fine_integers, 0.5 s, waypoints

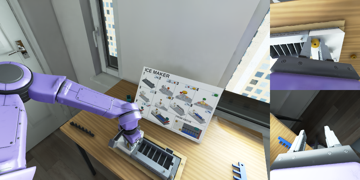R 308 -549 232, 23 -29 -93, -78 -62 0, 56. L 406 155 78, 0 1 -100, 49 87 0, 25. Base. Camera 131 29 640, 73 27 -63, 34 -94 0
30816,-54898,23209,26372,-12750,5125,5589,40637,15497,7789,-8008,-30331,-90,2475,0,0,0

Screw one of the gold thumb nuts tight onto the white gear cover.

30822,-54901,23204,26372,-12750,5124,5589,40642,15485,7797,9522,-29964,-126,3975,0,0,2
